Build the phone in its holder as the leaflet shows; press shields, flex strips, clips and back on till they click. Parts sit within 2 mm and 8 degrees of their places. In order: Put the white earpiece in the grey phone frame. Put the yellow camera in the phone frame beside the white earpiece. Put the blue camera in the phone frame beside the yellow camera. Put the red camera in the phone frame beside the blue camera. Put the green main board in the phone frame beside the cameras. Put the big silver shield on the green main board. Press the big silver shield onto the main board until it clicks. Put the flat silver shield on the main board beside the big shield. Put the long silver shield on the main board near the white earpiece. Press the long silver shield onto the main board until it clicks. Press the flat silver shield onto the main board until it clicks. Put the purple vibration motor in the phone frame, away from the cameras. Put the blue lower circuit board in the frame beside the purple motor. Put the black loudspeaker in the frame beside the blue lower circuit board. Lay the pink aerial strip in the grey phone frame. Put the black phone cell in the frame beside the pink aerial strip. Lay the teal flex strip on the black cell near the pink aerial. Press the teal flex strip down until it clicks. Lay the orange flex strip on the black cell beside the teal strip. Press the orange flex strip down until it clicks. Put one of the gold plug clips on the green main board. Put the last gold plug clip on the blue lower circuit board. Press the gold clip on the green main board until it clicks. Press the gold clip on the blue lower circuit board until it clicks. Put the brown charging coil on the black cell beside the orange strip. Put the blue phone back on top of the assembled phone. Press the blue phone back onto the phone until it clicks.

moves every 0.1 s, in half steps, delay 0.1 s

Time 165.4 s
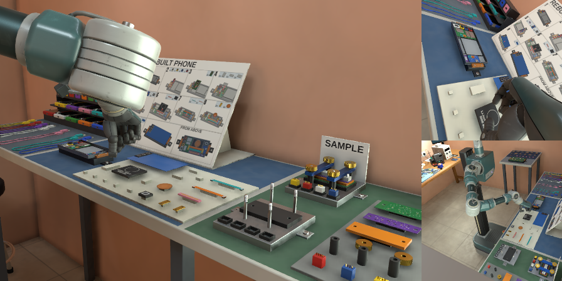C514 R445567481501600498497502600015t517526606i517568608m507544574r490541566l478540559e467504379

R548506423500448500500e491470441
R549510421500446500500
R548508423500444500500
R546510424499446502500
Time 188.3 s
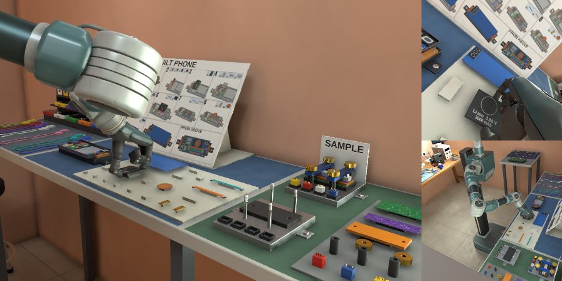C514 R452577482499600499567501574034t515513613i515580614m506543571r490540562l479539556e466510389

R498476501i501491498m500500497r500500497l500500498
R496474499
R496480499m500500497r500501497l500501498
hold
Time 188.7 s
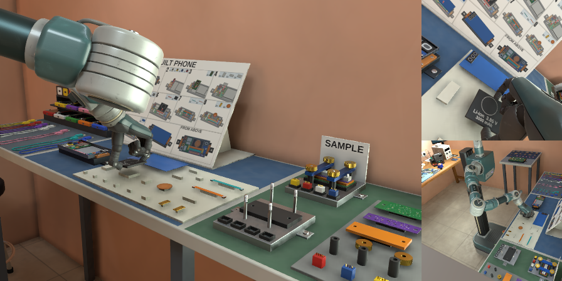C514 R452572482499600499568501574034t515513613i515580613m506543567r490540559l479539554e467508389

Rm500500497r500501498l500501498
hold
R498498499
R486488512499500498500m500501499r500501499l500501499
R466468536498500493500
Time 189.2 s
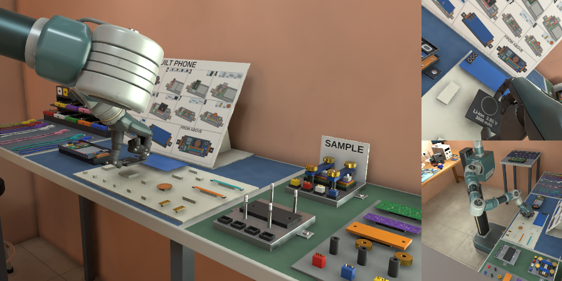C514 R452572482499600499568501574034t514513613i515580613m506543564r490541557l478541552e467508389

R441460566495500490500e496498597
R421468589493500488500m500501499r499501499e480504636
R409480602492500485500e462510654
R405488603492502485500e443512654
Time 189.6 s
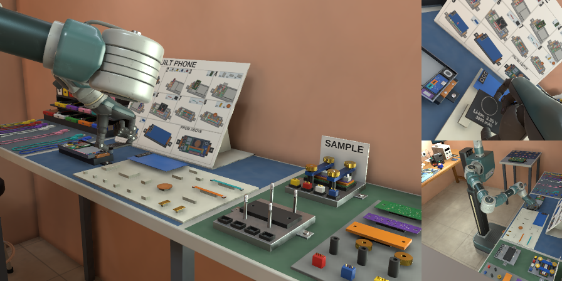C514 R439565498507600495567499574035t514513613i515580613m506545563r490542556l478542551e465508408

R408494598492502485500e433508641
R417502590491500487500e426506622
R432514574495500490500e430508594
R450530554496500493500
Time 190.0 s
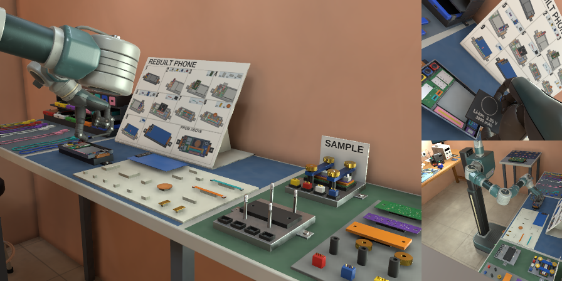C514 R423564516516598489568497573035t514513613i515580613m506545562r489543556l478542551e452510439

R470530531497500495500
R486516512
hold
hold
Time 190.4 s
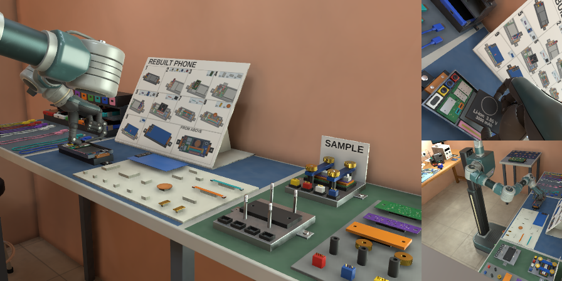C514 R417569524520597487568496573035t515513613i515580613m506545562r489543556l478542551e443512448

hold
hold
R498504499
R498510499502498499500
R498512499
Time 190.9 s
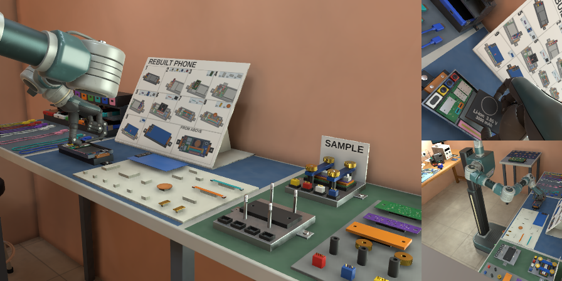C514 R417570524519597487568496573035t515513613i515580613m506545562r489543556l478542551e443513448

R498512499500500500500
R498508499
R498504499t502510499
R496500501
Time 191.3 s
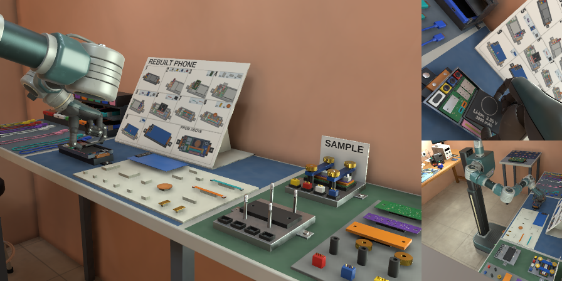C514 R417572524520597488567496574035t515513613i515580613m506545562r489543556l478542551e443514447

R494500500
R494500500
R494500500
hold
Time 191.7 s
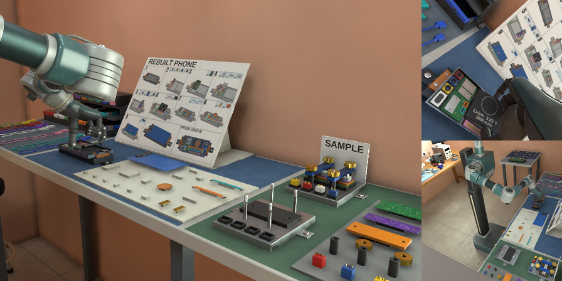C514 R416573524520597488567496574035t515513613i515580613m506545562r489543556l478542551e442514448

R496498501
hold
hold
Rt501507499i501493499
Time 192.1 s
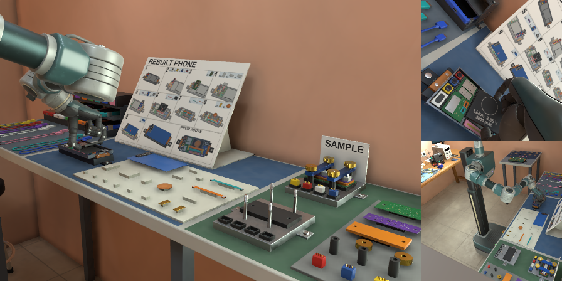C514 R416573524520597488567496574035t515513613i515581613m506545562r489543556l478542551e442514448

Rt500502500i500498500
Rt500500501i500500501
Rt500499503i500501503
Rt500499503i500501503
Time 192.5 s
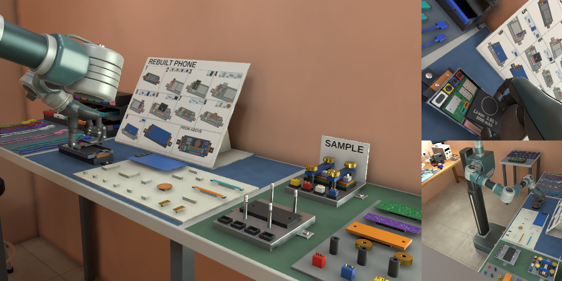C514 R416573524520597488567496574037t514512614i515582614m506545562r489543556l478542551e442514448

R498500499
hold
R498496499t500499500m500499503r500499502l500499501
R498490499
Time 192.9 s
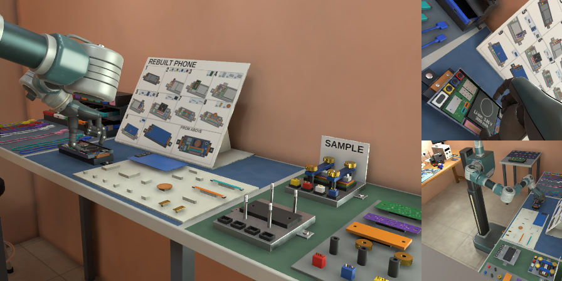C514 R416573524520597488567496574038t514511616i515583617m506545562r489543556l478542551e442514448

R498480499i500501500m500499505l501499504
R497474497m500500506r500500502l501499503
R495472496m500500506r500499506
R495476494t500499500m500500505l501498503
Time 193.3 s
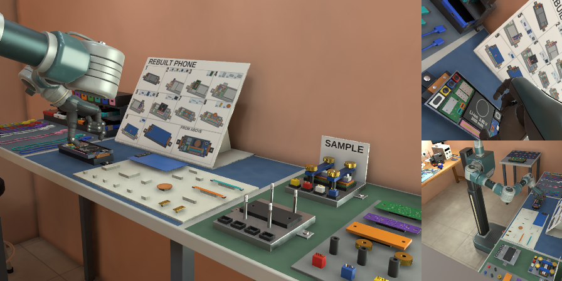C514 R416568524520597488567496574039t514510616i515584617m506544569r490542559l478540554e443513448

R495486496m500500504r500500504l501498503
Rr500500502
Ri500501500r500500502l500500502
hold
R503500497t501502496i501498496r500500502l500501502
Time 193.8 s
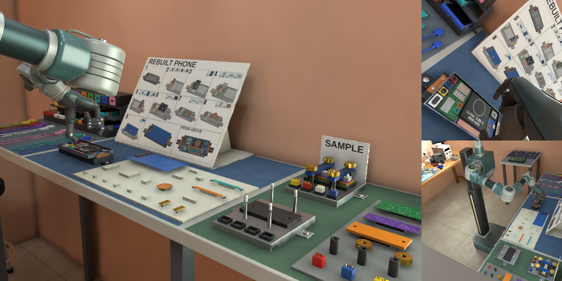C514 R415566524520597488567496574040t514509616i515584617m506544574r490541565l479538558e443512448

R524494482t502508491i502492491e523492480
R550490467501500502500t502512491i502489492e547486454
R578492448503500505500t501511494i501489495e567486424
R599496434505500506500t501509498i501491499e573486401
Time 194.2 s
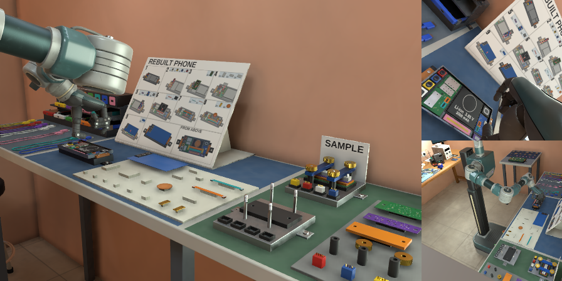C514 R422565519518598488567496574026t516519607i517575608m506544574r490541566l478539560e448510444

R609500428505500506500t501509500i501489500e569486387
R609502428504500507500t501507500e558488384
R607504430502500507500e548486383
R607504430503500505500t500506500i500496500e537484384
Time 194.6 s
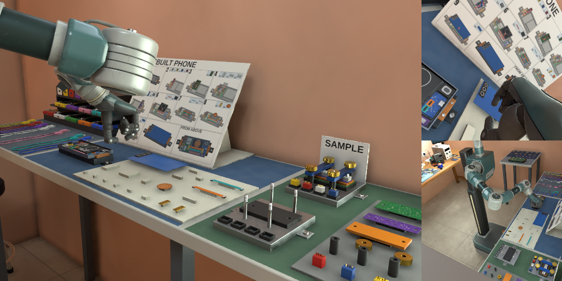C514 R446565503513599491568497574010t517529607i518563608m506544574r490541566l478539560e462508421

R607504430503500505500t499496499i500497499r500500499e527478387
R607506430503500505500t500499499i501494498m500500498r500500498l501500498e519480389
R609506430505500506500t500501500i500499500m500500501r500499500l501500500e510480397
R609508430505500506500t501503500m500500501e504478403
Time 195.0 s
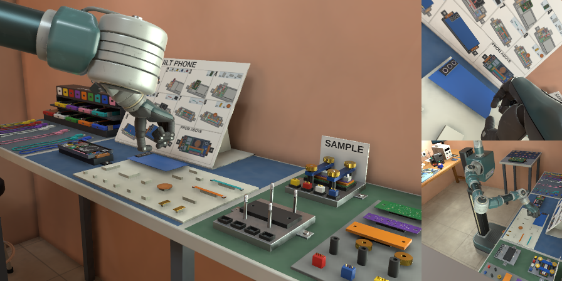C514 R469567488509599494568498574007t517529606i518559607m506544573r490541565l479539559e468503397

R609508430505500506500t500504500r500500501l500500501e499478414
R607510430503500505500t500501499i500498499m500500499r500500499e495482427
R607510430503500505500t500502500i500501500m499500500r500501500e493484439
R607510430505500506500i500501500m500500501e492486450
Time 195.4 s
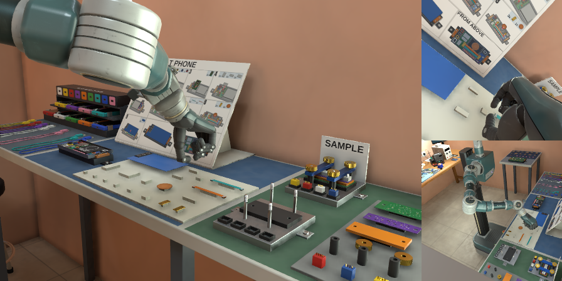C514 R492569473505600496568500574004t517533606i518559608m506544574r490540566l479539559e468499378

R599512434505500506500i500501500m500500501
R586514442503500505500
R565516457501500502500
R544516471502500501500
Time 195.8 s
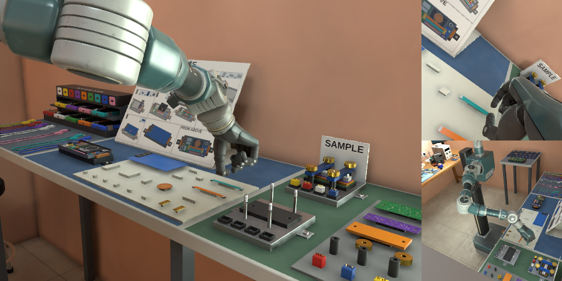C514 R512572460500600499568501574003t517534606i518560608m506544575r490541566l479539560e466497369

R519510485
hold
hold
hold
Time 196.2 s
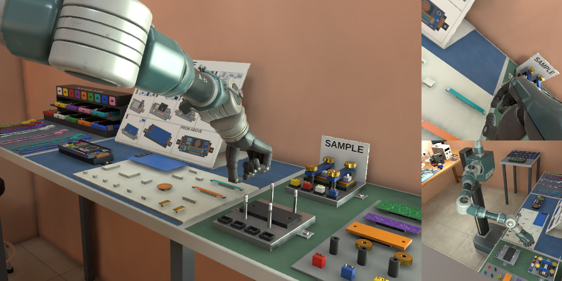C514 R517574457500600500567500574003t517534606i518560608m506544575r490541566l479539560e466497369

hold
hold
hold
R496498501
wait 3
R495508503499500502500
R494518507
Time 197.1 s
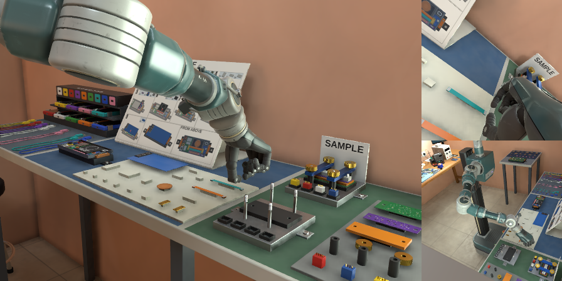C514 R517574457500600499567500574003t517534606i518560608m506544575r490541566l479539560e466497369

R496522507
R497518503
R496512499
R496506499
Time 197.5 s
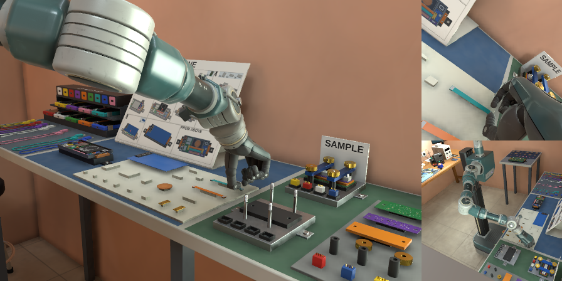C514 R516579458499600499567501574003t517534606i518560608m506544575r490541566l479539560e466499371

hold
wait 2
Rt500504500i500495500
hold
Ri501495500
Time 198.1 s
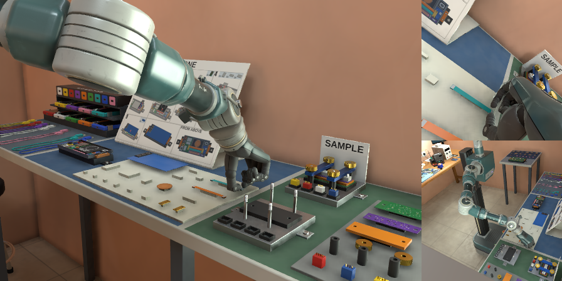C514 R516579458499600499567501574002t518535606i518559608m506544575r490541566l479539560e466500371

Rt500502500i501495500
Rt500499499i500498499
Rt500501497i500497497m500500497r500500498l500500498
Rt501503497i501497497r500500497l501500497
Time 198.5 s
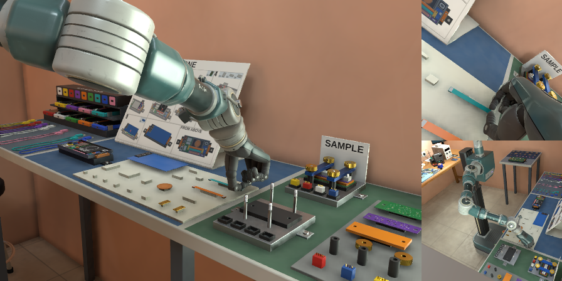C514 R516579458499600499567501574000t517536607i519555609m506543575r490541566l479539560e466500371

Rt501505498i501496498m500500497
R496496499m500500497r500500497l501501497
R496492499m500500497r500500497
R498486499m500500497l500500498
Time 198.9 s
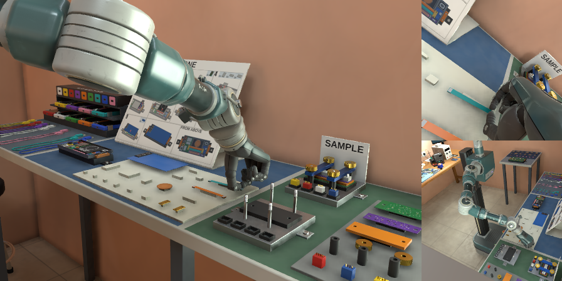C514 R516579458499600499567501574000t518536606i519555608m506544571r490540563l479539556e466500371

R498480499m500500497r500500497l500500498
R496476499
R496474499m500500497r500501497l500501498
R498480499
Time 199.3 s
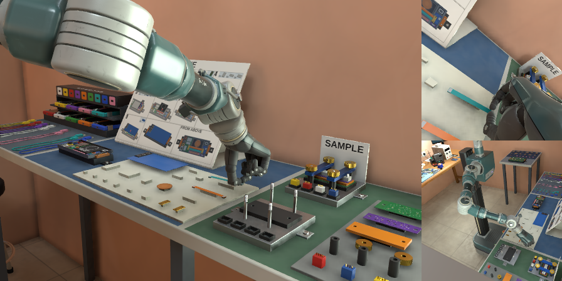C514 R516575458499600499567501574000t518536606i519555608m506544567r490540560l479540554e466498370

R498488501m500500497r500501498l500501498
hold
hold
Rm500501499r499501499l500501499
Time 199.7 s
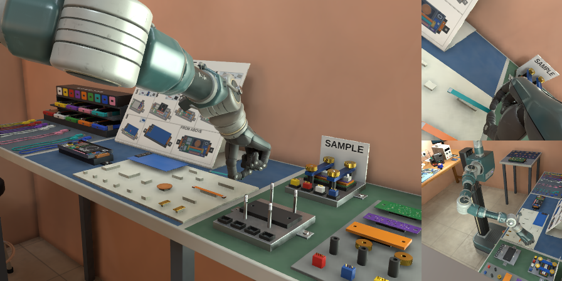C514 R516573458499600499567501574000t518536606i519555608m506544564r490541557l478541551e466497369

R481492507
R456480522e503490503
R425474540500502500500
R399478558498502501500
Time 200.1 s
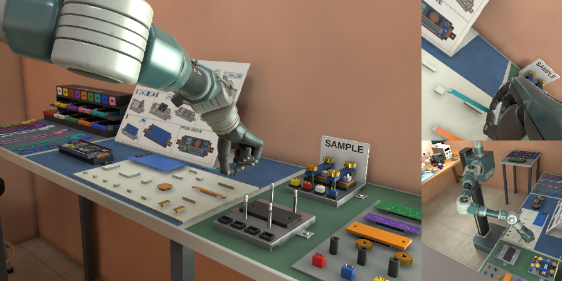C514 R511570461499600499568501574000t518536606i519555608m506545563r490542556l478542551e466496369

R382484565498502501500
R379488568498502501500
R379492568498502501500e508514557
R379494568499502504500e507514569
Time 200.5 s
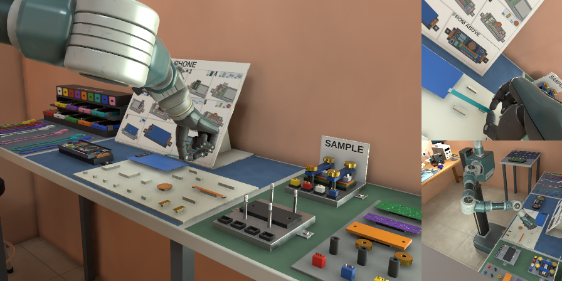C514 R487567475499600498569502572000t518536606i519555608m506545563r490542556l478542551e468498376

R378494566499502502500e502520576
R378498566498502501500e500522585
R380500566498502501500e492526596
R379500568498502501500e487524600
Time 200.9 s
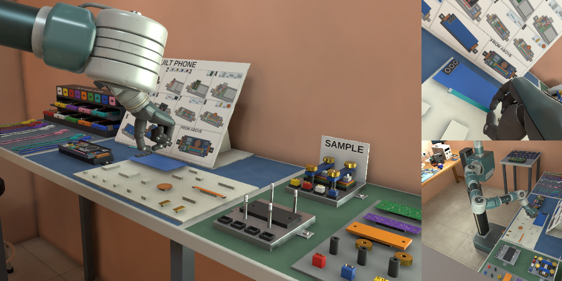C514 R461567490497600497570504571000t518536606i519555608m506545563r490542556l478542551e469502392

R378504566497502503500e477526606
R380506566e468526607
R385508564499502502500e461526603
R395510558499504502500e455526595
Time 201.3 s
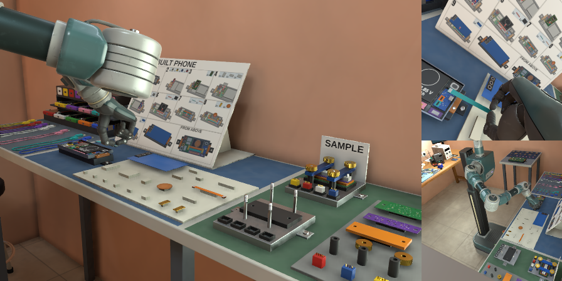C514 R436568504496600496571506570000t518536606i519555608m506545563r490542556l478542551e464508415

R413516547e456524577
R436524533
R461522518500500500500
R485510508
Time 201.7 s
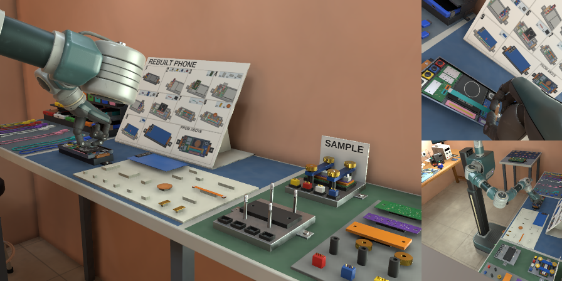C514 R420572514495600495572507569000t518536606i519555608m506545563r490542556l478542551e455513432

hold
hold
hold
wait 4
R498504499
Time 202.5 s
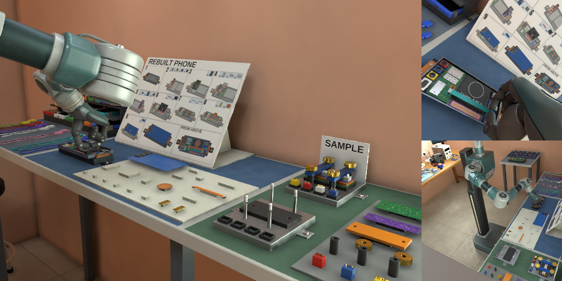C514 R419572514495600495572507569000t518536606i519555608m506545563r490542556l478542551e454514433

R498510499498502499500
R498512499
R498510499
R498508499
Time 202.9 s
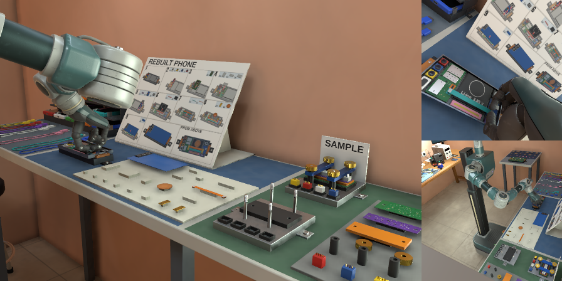C514 R419574514495600494573508568000t518536606i519555608m506545563r490542556l478542551e453515433

R498506499
hold
hold
Rt501504498i500497498r500501499
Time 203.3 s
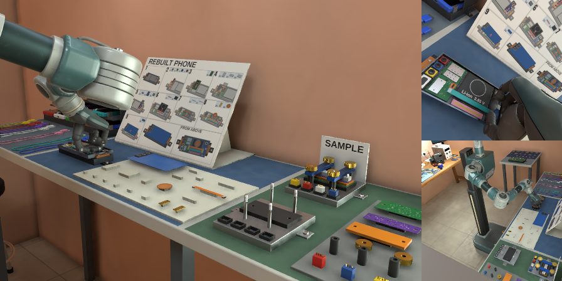C514 R419575514495600494573508568000t518536606i519555608m506545563r490542556l478542551e453515433

Rt500501499i500499499r500501500
Rt500499500i500501500r500499500
Rt500498500i500502500r500499500
Rt500498500i500503500
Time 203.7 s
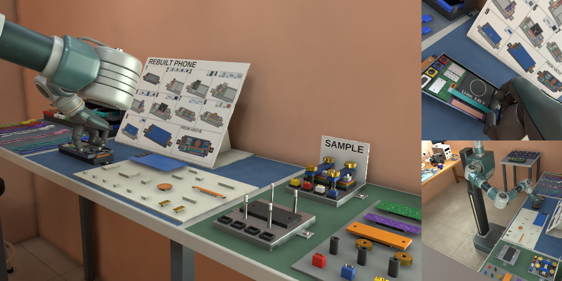C514 R419575514495600494573508568000t518536606i519555608m506545563r490542556l478542551e453515433

Rt500499500i500504500m500499504r500499504l500498503
Rm500498507
R496496499i499501500m500498507r500499507l501498506
R496490499m500500506l501500504
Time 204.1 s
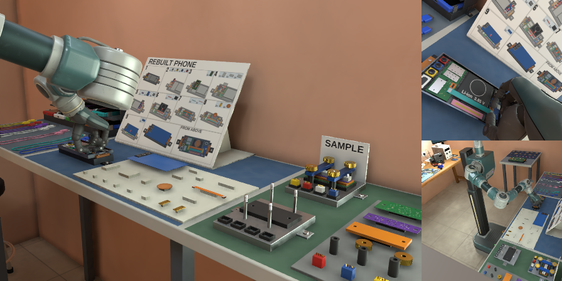C514 R419575514495600494573508568002t518534606i519559608m506543567r490541559l478540553e453515433

R498480499m500501505r500500504l501500502
R501472498l500500502
R502472494r500500502
R502478492l500500502
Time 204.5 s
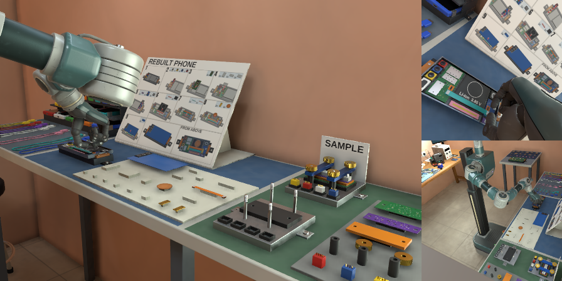C514 R419571514495600495573507568002t518534606i518559608m506543574r490540564l478540557e454514433

R502488494
hold
Rl501499501
hold
R493500502t500502500i500497500
